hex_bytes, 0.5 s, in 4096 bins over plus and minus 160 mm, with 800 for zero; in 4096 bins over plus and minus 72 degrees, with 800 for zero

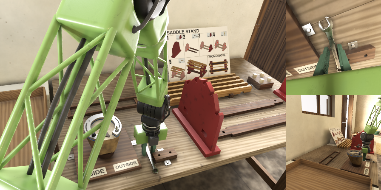R 68 694 595, 0 100 0, 96 -1 29, 24. Base. Camera 692, 4 57 82, 100 -7 0

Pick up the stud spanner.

7FF800800800800800FF3800800800
